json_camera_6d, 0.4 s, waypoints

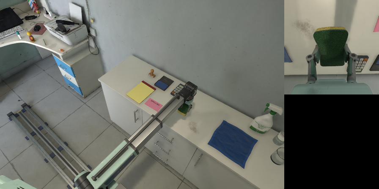R 326 103 1383, 1 64 76, -77 -48 42, 55. Base. Camera 1648, -1 -64 -77
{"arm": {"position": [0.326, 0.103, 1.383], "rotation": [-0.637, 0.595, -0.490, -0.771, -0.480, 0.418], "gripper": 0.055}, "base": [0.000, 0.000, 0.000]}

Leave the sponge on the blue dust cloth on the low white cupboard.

{"arm": {"position": [0.326, 0.103, 1.383], "rotation": [-0.637, 0.595, -0.490, -0.771, -0.480, 0.419], "gripper": 0.052}, "base": [-0.105, 0.001, 0.000]}
